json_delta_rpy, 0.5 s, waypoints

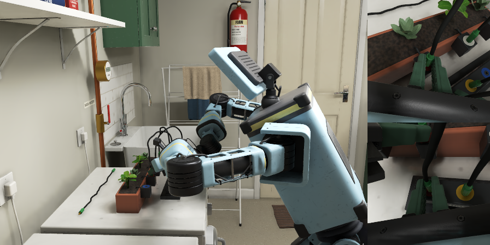R 498 104 920, 66 43 -61, 54 -84 -1, 11. L 565 145 954, 73 -36 -58, -44 -90 1, 11. Base. Camera -23 1327 1447, 35 -91 -22, -94 -35 -2

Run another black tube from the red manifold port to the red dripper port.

{"right": {"position": {"x": -0.7, "y": -0.1, "z": 0.2}, "rotation": {"roll": 0.0, "pitch": -0.1, "yaw": 0.0}, "grip": 0.25}, "left": {"position": {"x": -1.0, "y": -0.2, "z": 0.0}, "grip": 0.25}, "base": {"forward": 0.0, "left": -0.1, "turn_left": 0.0}}
